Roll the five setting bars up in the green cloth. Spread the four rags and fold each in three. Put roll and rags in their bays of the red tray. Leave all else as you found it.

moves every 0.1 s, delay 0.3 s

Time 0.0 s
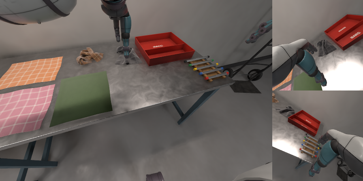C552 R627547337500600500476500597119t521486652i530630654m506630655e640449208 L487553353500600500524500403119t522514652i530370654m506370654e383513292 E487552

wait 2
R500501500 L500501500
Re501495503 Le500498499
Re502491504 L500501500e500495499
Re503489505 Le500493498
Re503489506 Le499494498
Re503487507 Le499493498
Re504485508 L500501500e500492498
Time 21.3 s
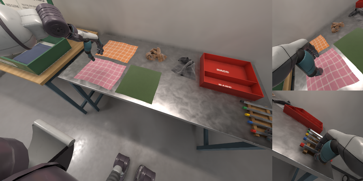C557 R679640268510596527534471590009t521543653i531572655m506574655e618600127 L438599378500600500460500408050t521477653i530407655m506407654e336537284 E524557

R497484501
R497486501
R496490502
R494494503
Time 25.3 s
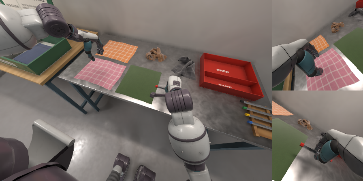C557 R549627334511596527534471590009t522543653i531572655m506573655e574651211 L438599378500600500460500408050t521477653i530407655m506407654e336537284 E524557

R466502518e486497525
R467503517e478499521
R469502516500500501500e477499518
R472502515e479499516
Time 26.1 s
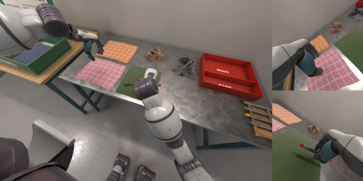C557 R520630349510596527534471590009t522543653i531572655m506573655e565648233 L438599378500600500460500408050t521477653i530407655m506407654e336537284 E524557

R485503507e489499506
R487503506e492499504
R489505505e494500503
R491507504
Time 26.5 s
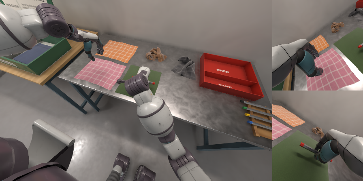C557 R511631354510596527534471590009t522543653i531572655m506573655e558647238 L438599378500600500460500408050t521477653i530407655m506407654e336537284 E524557

R492507503
R493506503
R495504502
R497502501
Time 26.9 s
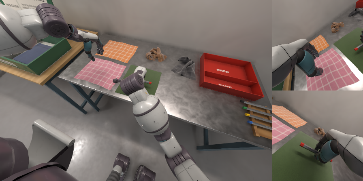C557 R506633356510596527534471590009t522543653i531572655m506573655e555647239 L438599378500600500460500408050t521477653i530407655m506407654e336537284 E524557

hold
hold
hold
R501502500
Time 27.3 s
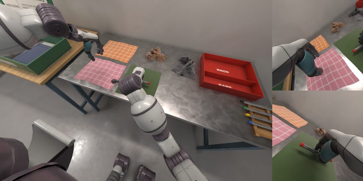C557 R504635357510596527534471590009t522543653i531572655m506573655e553647239 L438598378500600500460500408050t521477653i530407655m506407654e336537284 E524557

R500505500
R500508500
R500509500
R500509500
R500508500
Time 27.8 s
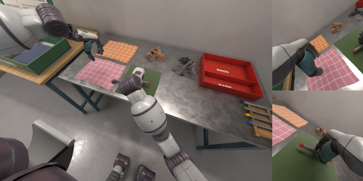C557 R504636357510596527534471590009t522543653i531572655m506573655e553648239 L438598378500600500460500408050t521477653i530407655m506407654e336537284 E524557

R500507500
R500505499
hold
R500501500
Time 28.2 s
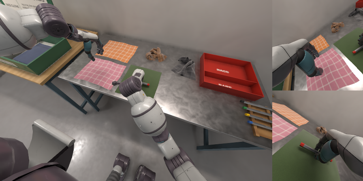C557 R504640357510596527534471590009t522543653i531572655m506573655e554648237 L438598378500600500460500408050t521477653i530407655m506407654e336537284 E524557

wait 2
Rt502510497i499491497m500495498
Rt499500500i500499500m500499500
Rt500499500i500501500m500501500
hold
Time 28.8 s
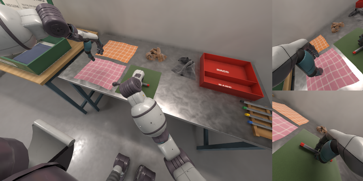C557 R504641357510596527534471590009t522543653i531572655m506573655e554649236 L438598378500600500460500408050t521477653i530407655m506407654e336537284 E524557

Rt500499500i500500499m500501499
Rt500498500i500500499m500501499
Rt500494500i500504499m500505499
Rt500490500i500508499m500506499
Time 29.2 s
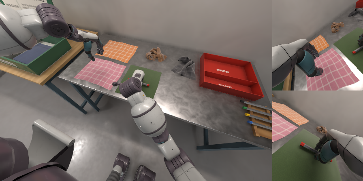C557 R504641357510596527534471590012t522543653i531574656m506575655e554649236 L438598378500600500460500408050t521477653i530407655m506407654e336537284 E524557

Rt500489501i499508499m500505500
Rt500489501i499503500m500501500
Rt500490502
hold
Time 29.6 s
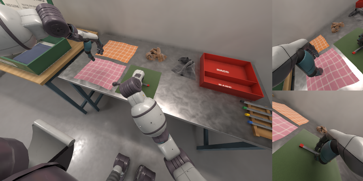C557 R504641357510596527534471590018t522541652i531578655m506579654e554649236 L438598378500600500460500408050t521477653i530407655m506407654e336537284 E524557

Rt499491502i500499500
Rt499491502i500499500
hold
R500500499
R500495499e503499503
R501488498e502497506
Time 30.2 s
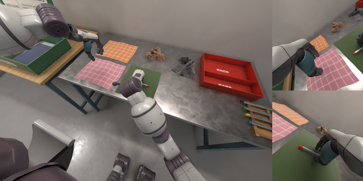C557 R504640357510596527534471589025t522535653i530580654m506580654e554648236 L438598378500600500460500408050t521477653i530407655m506407654e336537284 E524557

R502481498t500499501e500497508
R502479497t500506499e498497508
R502481497t501508499e499497507
R504485497
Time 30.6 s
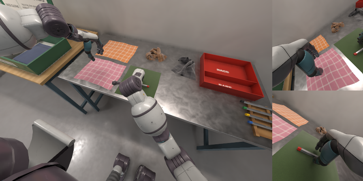C557 R504637356510596527534471589032t521528654i530580654m506580654e554648237 L438598378500600500460500408050t521477653i530407655m506407654e336537284 E524557

R508490496
R512493494
R516493491
R521493489
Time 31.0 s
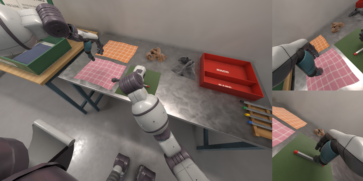C557 R505630355510596527534471589026t522534653i530580654m506580654e554647240 L438599378500600500460500408050t521477653i530407655m506407654e336537284 E524557

R526494487e520501490
R531494485e524501487
R535495484e526501484
R537495483e527501481
